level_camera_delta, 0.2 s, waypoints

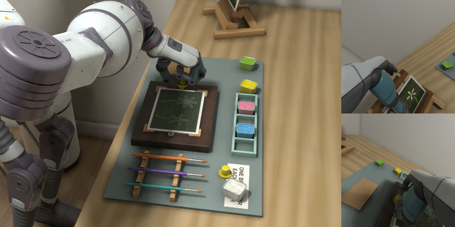R 27 732 1039, 5 99 14, 99 -3 -16, 3, tips 23 40 133, 27 72 136, 9 56 78. L 233 558 1443, 0 100 0, -96 0 29, 119, tips 21 13 152, 30 -130 154, 6 -130 154. Camera 781, -1 63 78, 100 1 0

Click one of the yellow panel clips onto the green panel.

R500503500500500500497t500507497i502493496m500500500 L500500500
